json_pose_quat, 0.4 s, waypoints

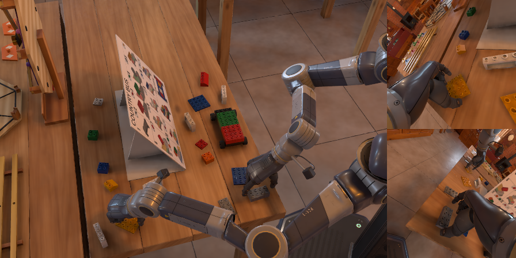R 343 153 40, 1 0 -100, 76 66 1, 54, tips 15 0 125, 15 94 125, 6 44 74, -10 40 66, -21 39 60. L 677 381 24, 0 0 -100, -100 7 0, 49, tips 15 -3 124, 15 -90 126, 6 -43 74, -10 -40 66, -22 -39 60. Base. Camera 272 844 1129, 25 -59 -77, -92 -38 0
{"right": {"position": [0.343, 0.153, 0.040], "rotation": [0.003, 0.415, 0.910, 0.002], "gripper": 0.054, "thumb": [0.015, 0.000, 0.125], "index": [0.015, 0.094, 0.125], "middle": [0.006, 0.044, 0.074], "ring": [-0.010, 0.040, 0.066], "little": [-0.021, 0.039, 0.060]}, "left": {"position": [0.677, 0.381, 0.024], "rotation": [0.002, 0.683, -0.730, -0.001], "gripper": 0.049, "thumb": [0.015, -0.003, 0.124], "index": [0.015, -0.090, 0.126], "middle": [0.006, -0.043, 0.074], "ring": [-0.010, -0.040, 0.066], "little": [-0.022, -0.039, 0.060]}, "base": [0.000, 0.000, 0.000]}

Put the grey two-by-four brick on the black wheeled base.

{"right": {"position": [0.340, 0.152, 0.029], "rotation": [-0.001, 0.411, 0.912, -0.001], "gripper": 0.040, "thumb": [0.015, 0.010, 0.124], "index": [0.015, 0.081, 0.125], "little": [-0.021, 0.039, 0.059]}, "left": {"position": [0.677, 0.381, 0.025], "gripper": 0.048, "thumb": [0.016, -0.003, 0.124], "index": [0.014, -0.090, 0.126], "ring": [-0.010, -0.040, 0.065], "little": [-0.021, -0.040, 0.059]}}
